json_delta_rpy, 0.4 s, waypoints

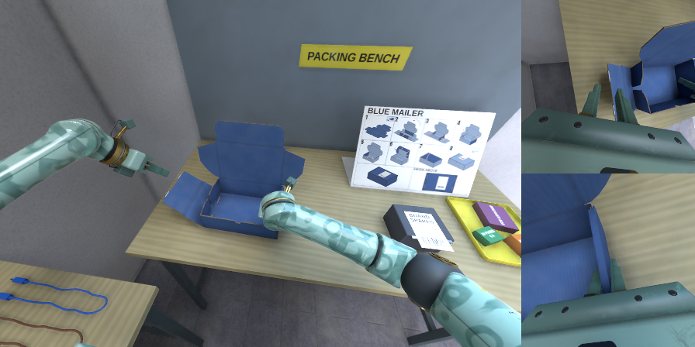R 511 13 888, 57 -1 -82, -3 -100 -1, 10. L 515 389 1014, 46 -32 -83, -35 -92 16, 27. Base. Head 9 43. Camera 136 14 1408, 72 12 -68, 16 -99 0

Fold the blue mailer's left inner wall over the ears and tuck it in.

{"right": {"position": {"x": 3.6, "y": -3.1, "z": -9.5}, "rotation": {"roll": 0.1, "pitch": -1.3, "yaw": -0.4}, "grip": 0.08}, "left": {"position": {"x": 9.7, "y": 28.5, "z": -42.6}, "rotation": {"roll": -11.9, "pitch": 0.9, "yaw": 12.5}, "grip": 0.50}, "base": {"forward": 0.2, "left": 0.1, "turn_left": 0.0}}
